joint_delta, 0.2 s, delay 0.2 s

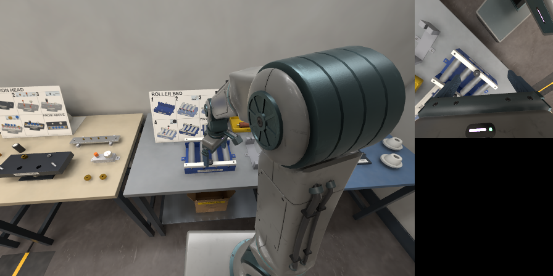R joints -48 8 -32 124 6 49 140, 418 115 211, 1 0 -100, -79 61 0, 110. Torso joints 532. Base. Camera 5 150 726, 70 0 -71, -1 -100 0

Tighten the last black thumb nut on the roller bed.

done
